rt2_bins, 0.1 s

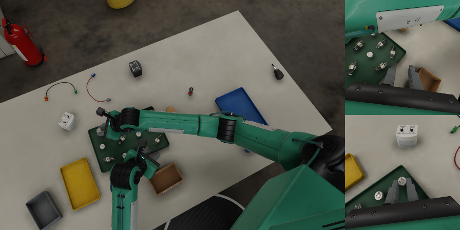R 721 15 35, 53 42 -73, 62 -79 -1, 18. L 474 -48 116, 9 -63 -77, -99 -14 0, 28. Camera 276 107 1067, 24 -31 -92, -74 -67 3

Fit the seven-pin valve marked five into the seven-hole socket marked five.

0 128 128 132 128 128 128 255 128 128 128 128 128 128 190
